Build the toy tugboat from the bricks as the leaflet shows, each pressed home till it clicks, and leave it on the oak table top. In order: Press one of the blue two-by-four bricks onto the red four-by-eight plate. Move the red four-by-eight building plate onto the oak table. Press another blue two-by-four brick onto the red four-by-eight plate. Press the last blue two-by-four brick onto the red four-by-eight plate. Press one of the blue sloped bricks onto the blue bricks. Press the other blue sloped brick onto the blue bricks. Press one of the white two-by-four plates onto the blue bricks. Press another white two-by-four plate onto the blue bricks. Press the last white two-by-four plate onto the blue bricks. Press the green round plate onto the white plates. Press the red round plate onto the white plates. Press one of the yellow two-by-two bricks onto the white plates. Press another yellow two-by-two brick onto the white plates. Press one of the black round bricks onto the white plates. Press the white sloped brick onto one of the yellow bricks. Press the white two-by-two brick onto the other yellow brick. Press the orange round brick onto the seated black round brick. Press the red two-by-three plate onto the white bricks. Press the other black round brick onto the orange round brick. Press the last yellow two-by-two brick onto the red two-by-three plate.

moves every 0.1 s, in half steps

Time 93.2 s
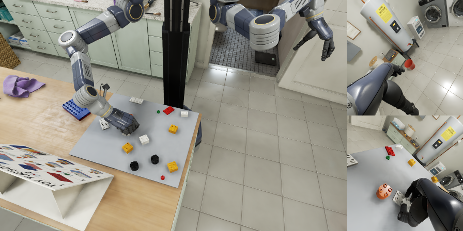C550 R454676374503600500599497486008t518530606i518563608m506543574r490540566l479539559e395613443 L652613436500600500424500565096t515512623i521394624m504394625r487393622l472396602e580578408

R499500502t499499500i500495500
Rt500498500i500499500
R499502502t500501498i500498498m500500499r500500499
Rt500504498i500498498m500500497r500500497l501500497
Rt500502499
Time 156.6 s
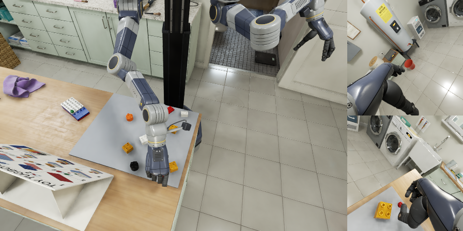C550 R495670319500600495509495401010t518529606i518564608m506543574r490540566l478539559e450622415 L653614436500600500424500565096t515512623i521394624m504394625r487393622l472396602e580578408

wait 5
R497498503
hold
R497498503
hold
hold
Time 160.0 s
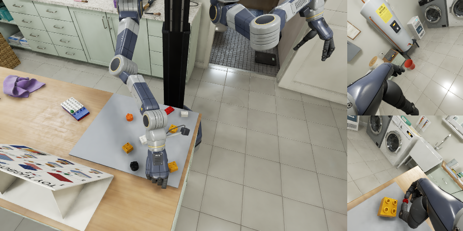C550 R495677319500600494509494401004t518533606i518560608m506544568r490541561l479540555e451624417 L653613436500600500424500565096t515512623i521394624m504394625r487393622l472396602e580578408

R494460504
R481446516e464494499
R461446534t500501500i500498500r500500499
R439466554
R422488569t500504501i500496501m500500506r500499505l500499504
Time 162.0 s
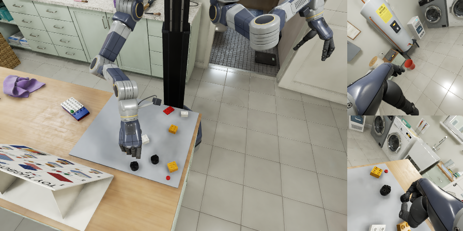C550 R473663339500600494516494401006t517532606i518562608m507544572r490540564l479539558e425634430 L652613436500600500424500565096t515512623i521394624m504394625r487393622l472396602e580578408

R575498445498484499500t500497500m499500502
R575498443498484499500
R575498445498484499500
R568504451498486499500
R560512456498488499500
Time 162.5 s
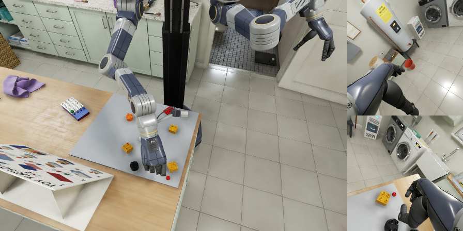C550 R494664324501600495530495405010t517529606i517565608m506543574r490540566l478539559e442623417 L653613436500600500424500565096t515512623i521394624m504394625r487393622l472396602e580578408

R539524470498492499500
R518532487498496499500
R503526497
hold
R497500503498500499500
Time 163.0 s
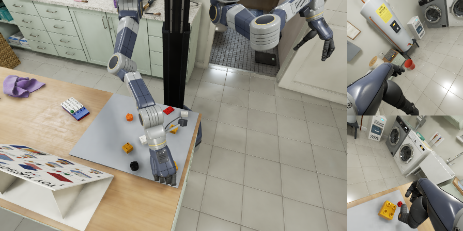C550 R500670319502600495534494406010t517529606i517565608m506543574r490540566l478539559e451621415 L653613436500600500424500565096t515512623i521394624m504394625r487393622l472396602e580578408

hold
hold
R497508501
R497520501
R499526504
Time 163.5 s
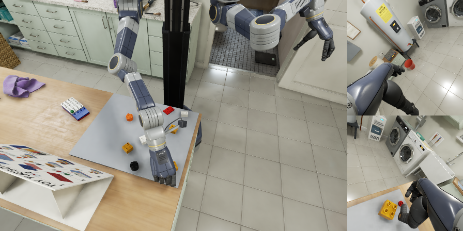C550 R500672319502600494534494406010t517529606i517565608m506543574r490540566l478539559e451621415 L653613436500600500424500565096t515512623i521394624m504394625r487393622l472396602e580578408

R499528504
R499520504
R499510504
R497504503
hold
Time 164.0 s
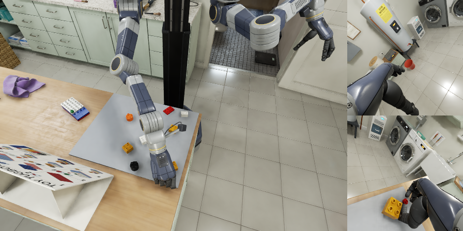C550 R500677319502600494534494406010t517529606i517565608m506543574r490540566l478539559e453623416 L653613436500600500424500565096t515512623i521394624m504394625r487393622l472396602e580578408

hold
Rt500501500i500498500
Rt500505500i500495500
hold
Ri500495500
Rt500501501
Rt500499500i500498499m500500499
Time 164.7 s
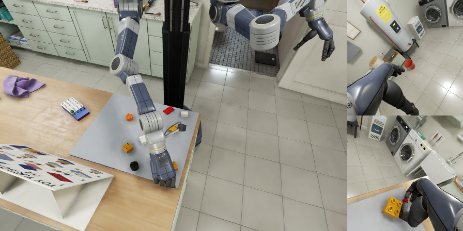C550 R499677319502600494534494406004t517533606i518561608m506543574r490540566l478539559e453623416 L653613436500600500424500565096t515512623i521394624m504394625r487393622l472396602e580578408

Rm500500497r500501498l501500498
Rt501501499i501496498r500500497
Rm500500497r500500497l501500497
Ri500498499m500500497r500500497
Rr500501498l500501498
hold
Rr500501499
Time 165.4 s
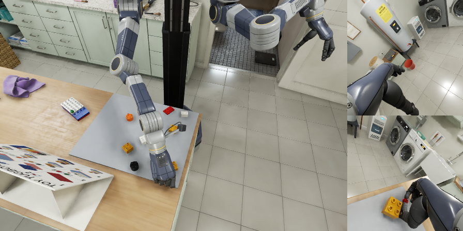C550 R499677319502600494534494406004t518533606i518560608m506543569r490541561l479540555e453623416 L653613436500600500424500565096t515512623i521394624m504394625r487393622l472396602e580578408

hold
hold
hold
hold
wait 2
R499486504
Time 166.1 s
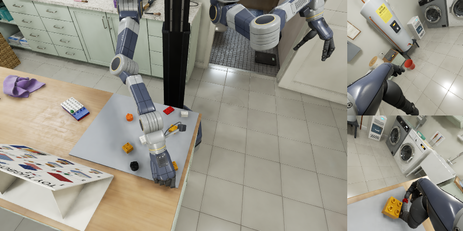C550 R499677319502600494534494406003t518533606i518560608m506543569r490541561l479540555e453623416 L653613436500600500424500565096t515512623i521394624m504394625r487393622l472396602e580578408

R499468504e490486494
R488452510
R474444524500502500500t499501499i500497499
R451458543
R430480559500504500500
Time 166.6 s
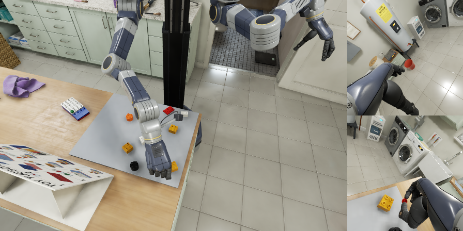C550 R494666324502600494534493406003t518533606i518559608m506543569r490541561l479540555e442624418 L653614436500600500424500565096t515512623i521394624m504394625r487393622l472396602e580578408

R418496567501506498500
R418500569503506499500e427542556
R417502571502506501500e434536560
R417502571502504501500
R418500569502504501500
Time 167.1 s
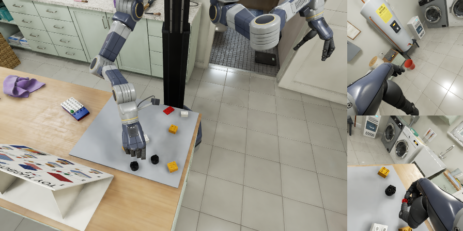C550 R472666342502600493528493404003t517533606i518559608m506543569r490541561l479540555e422636434 L653613436500600500424500565096t515512623i521394624m504394625r487393622l472396602e580578408

R418500569502506501500
R418500569502506501500
R418502569502504501500e469528574
R418502569500504500500e475526576
R417500571503506499500
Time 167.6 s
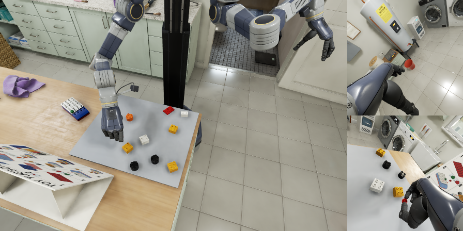C550 R449666360501600493523493403003t517533606i518559608m506543569r490541561l479540555e413646456 L652613436500600500424500565096t515512623i521394624m504394625r487393622l472396602e580578408

R418500569503506499500
R418500569502506501500
R418500569502506501500
R418500569500504500500e506514567
R418502569500504500500e508510563
